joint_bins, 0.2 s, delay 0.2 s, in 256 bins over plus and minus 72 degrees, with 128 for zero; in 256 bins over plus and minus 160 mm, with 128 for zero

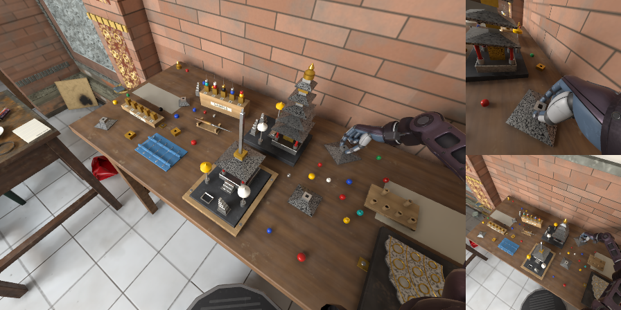R joints 52 65 -59 60 119 -53 -27, 528 -396 825, -7 42 -90, 99 17 0, 8, tips 13 26 105, 12 56 106, 5 36 63, -8 34 56, -18 33 50. Torso joints 612. Base. Head -4 51. Camera 126 -9 1327, 62 -4 -78, -7 -100 0

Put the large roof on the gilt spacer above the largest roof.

129 129 128 129 128 128 129 0 128 131 127 128 125 127 128 128 127 128 128 127 129 128 128 128 128 128 128 128 128
